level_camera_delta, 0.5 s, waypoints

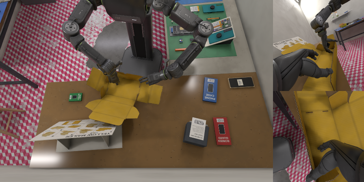R -256 1046 545, -21 76 61, 25 64 -72, 78, tips 13 -7 104, 20 84 106, 5 85 105, -8 34 55, -18 33 50. L -33 997 482, -41 90 18, 88 33 34, 62, tips 36 -17 104, 23 -94 101, 6 -90 106, -9 -33 67, -17 -31 54. Base. Camera 1089, -10 92 38, 99 11 0

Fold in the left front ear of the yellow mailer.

R499502501500500500497t499504501i499502500m500500500r500500500l500500499 L500500500500500500481t523445469i506471477m499458476r489410513l476428516 B500500500
